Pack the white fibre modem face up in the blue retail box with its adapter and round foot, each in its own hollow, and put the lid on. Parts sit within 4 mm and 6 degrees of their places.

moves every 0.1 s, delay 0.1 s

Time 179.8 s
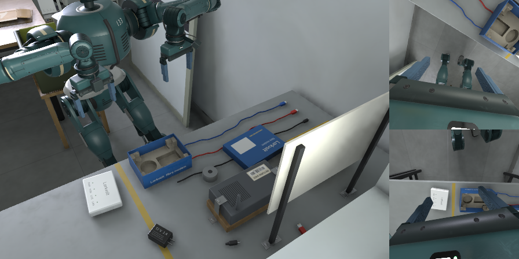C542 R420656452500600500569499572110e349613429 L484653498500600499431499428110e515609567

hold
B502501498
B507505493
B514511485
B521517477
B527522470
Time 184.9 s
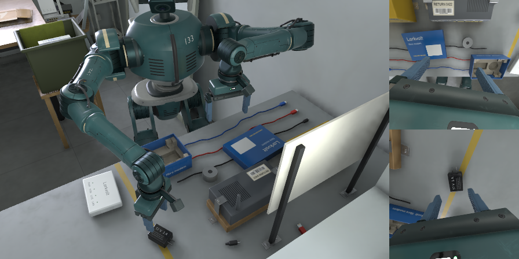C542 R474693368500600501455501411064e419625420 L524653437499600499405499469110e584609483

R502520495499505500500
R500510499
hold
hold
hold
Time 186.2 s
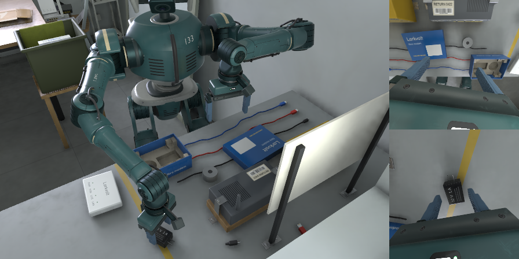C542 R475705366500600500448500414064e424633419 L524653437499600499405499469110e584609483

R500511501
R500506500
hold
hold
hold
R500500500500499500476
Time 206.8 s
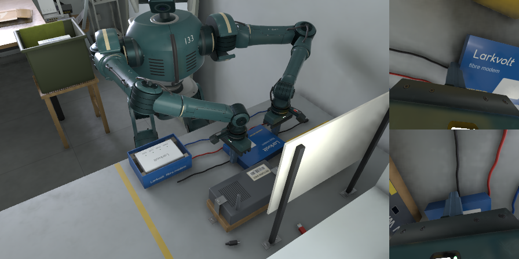C542 R535711442500600500441501581000e464632433 L579710472500600500419500441000e607634539

R499465501 L497465499
R494460500 L492461498
R486461499 L484462496
R475470497 L474471494
R466481495501501500500 L466482491500501501500e500489474
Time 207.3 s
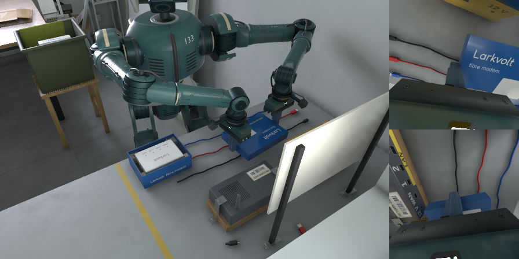C542 R532694442501600499441501581000e459621430 L576693471500600500419500442000e607632540

R461491494 L461491490
R460496494501501500500 L459496490499501500500
R459499494 L458499491499502500500
R459500494501501500500 L459500490
R459500494 L459500490500501501500
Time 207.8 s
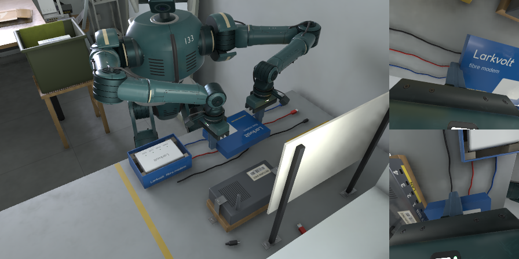C542 R513689438501600500442500582000e440616424 L556688467500600499418500443000e606628523

R458499493500501500500 L458500490500501501500
R458499493500501500500 L458500490e483492454
R458499493e458493501 L458500489500501501500
R458499494501501499500e457495503 L458499489500501500500
R457499494 L457499490499501501500
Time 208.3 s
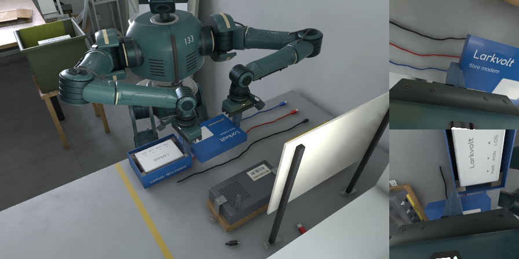C542 R491690433501600500444500583000e419614422 L535688461500600500417500444000e600625500

R457500494500501500500 L457500490499502501500
R457500493500501500500 L457500489
R457499493500501500500 L457500488
R456499493501501500500 L456500489500501500500
R456500494501501500500 L457500489
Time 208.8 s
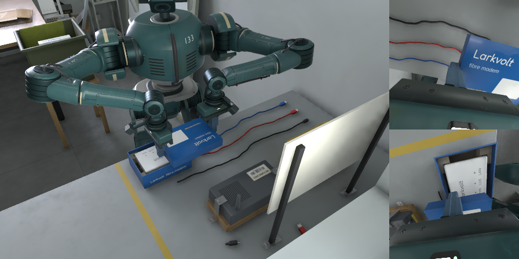C542 R469689429501600500446501584000e395614426 L513688456500600500416500446000e585624478

R458500494 L458500489499501501500
R462500495500501500500 L463501490499501501500
R469501495e471504519 L469502491
R479505497 L479505494
R489507499 L488507496
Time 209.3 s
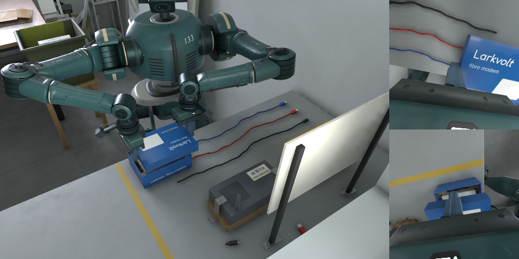C542 R448690425501600500447501585000e375618436 L493689451500600500415500448000e567625465

R496505501
R500502501 L499502498
hold
hold
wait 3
R501505501501499499500 L499503500501500500500
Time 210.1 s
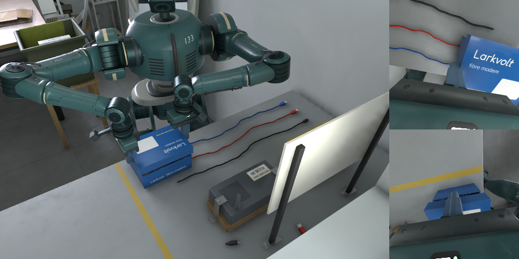C542 R445692424500600500447500585000e372619437 L490691451500600499415500448000e564626463

R501510501502499498500 L498506501501499499500
R501512501502499498500 L499509500
R501511501 L500510499500499500500
R502510501 L501510499
R501509501 L500509499
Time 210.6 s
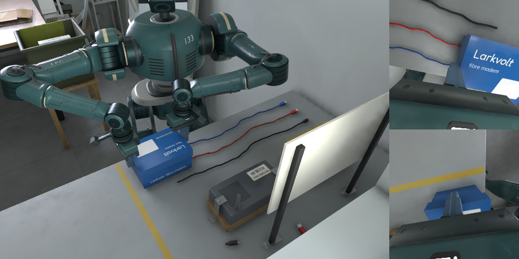C542 R445697424502600502446500584000e372621437 L490695451501600501415501447000e563628462

R501509501 L500510499
R501510501 L500510499
R501511501 L500511499
R501511501 L500511499
R501507501 L500507499500500500500
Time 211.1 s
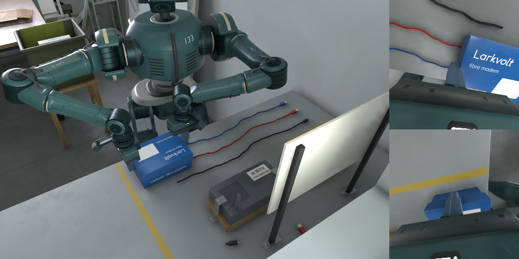C542 R445702424502600502446500584000e373623436 L490700451501600501415501447000e563631462

L501503499
R499500500 L503500500
R496500498 L506500502
R492499495 L510499505
R490498494 L511498506
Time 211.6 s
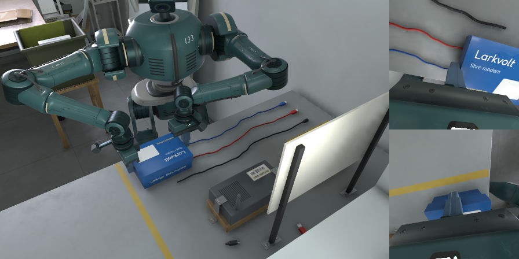C542 R444703423502600502446500584000e373624436 L491701452501600501415501447000e563632462

R493498496 L508498504
hold
hold
hold
R496492498500500500540 L504492503500500500540
R491481495500500500540e492492509 L509481505500500500540
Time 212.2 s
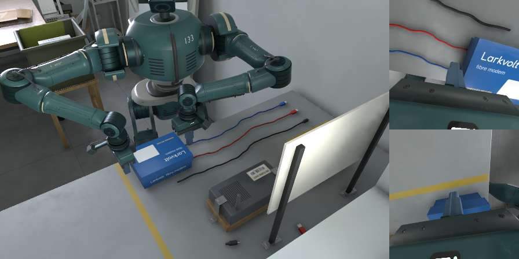C542 R442703422503600502446500584000e370624438 L494700453501600501415501447000e566631464

R488468493500500500540 L512468507500500500540e512477509
R488459493500500500540 L513459507500500500540
R489454494500500500540 L512455506500500500540
R491456495500500500540 L510457505500500499540
R494466496500500500540 L507466504500500499540
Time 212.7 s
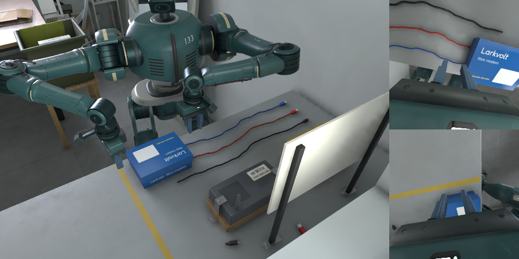C542 R436686419503600501446500584038e365620444 L499684456500600501415501447036e573621469

R495478497501500501533 L504477502500500500535
R497490499 L502489501
hold
R500500500
hold
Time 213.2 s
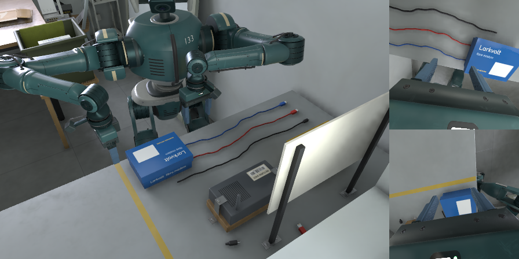C542 R434675418502600502446499584080e363618446 L501673458501600500415501447080e575615472

hold
hold
hold
hold
hold
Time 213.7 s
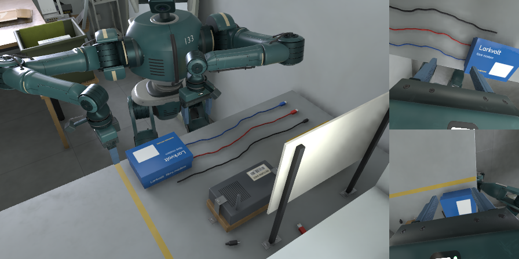C542 R434675417502600502446499584080e363618446 L501673458501600500415501447080e575615472

hold
hold
hold
hold
hold
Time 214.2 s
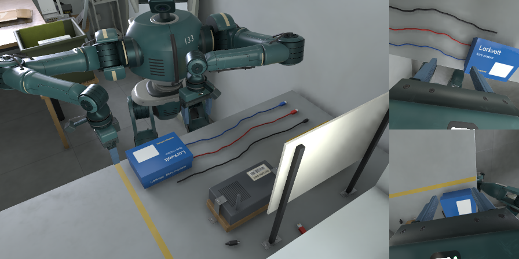C542 R434675417502600502446499584080e363618446 L501673458501600500415501447080e575615471

done
